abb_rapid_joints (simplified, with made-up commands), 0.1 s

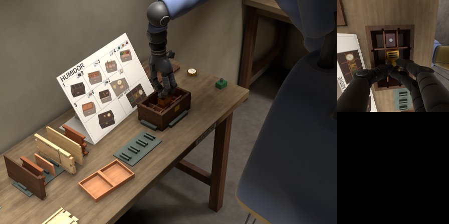R joints 112 24 -119 104 -69 19 -13, 728 -87 118, -9 -2 -100, -100 -1 9, 0, tips 0 -10 175, 15 16 179, -15 3 174. Torso joints 693. Base. Camera -328 948 1175, 55 -56 -62, -71 -70 0
MoveAbsJ [112.2,24.1,-118.8,104.3,-68.8,19.3,-13.2], v10, fine, tool0;
g_MoveTo 0.0;
Set_thumb [0.0,-9.6,175.2];
Set_index [15.2,16.1,178.8];
Set_middle [-15.2,2.6,174.1];
Set_torso [693.1];
Set_base [0.0,0.0,0.0];

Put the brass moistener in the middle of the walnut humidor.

MoveAbsJ [112.0,24.2,-118.9,104.2,-68.7,19.1,-13.2], v20, fine, tool0;
Set_thumb [0.0,4.8,167.4];
Set_index [15.2,-3.9,170.8];
Set_middle [-15.2,-0.8,171.6];
